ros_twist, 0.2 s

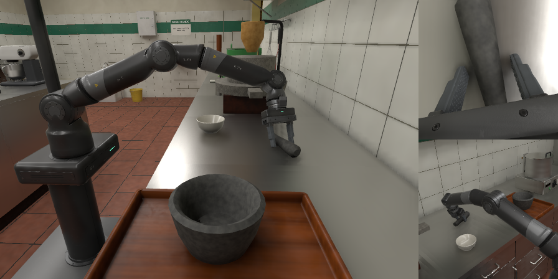R 854 -38 880, 13 -44 -89, -96 -29 0, 60. Camera 649 -848 1219, -6 92 -37, 100 6 -2

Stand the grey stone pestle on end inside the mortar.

twist: {linear: {x: 0.000, y: 0.000, z: 0.000}, angular: {x: 0.00, y: 0.00, z: 0.00}}
gripper: {position: 0.020}
